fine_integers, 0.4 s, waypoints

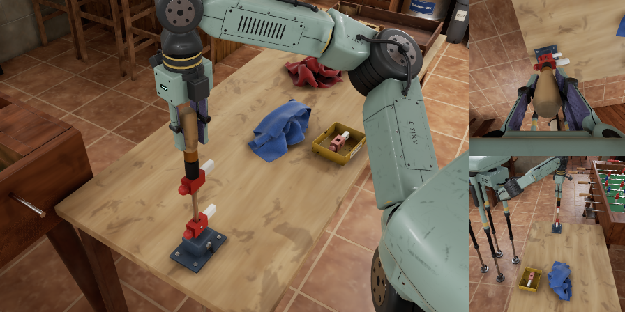R 654 118 330, 0 0 -100, 14 -99 0, 30. Base. Camera 95 417 806, 62 -45 -64, -58 -81 0
65379,11769,33032,31331,2217,57,3046,0,0,0

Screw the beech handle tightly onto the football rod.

65289,11772,33028,29234,-11448,43,0,9,5,1
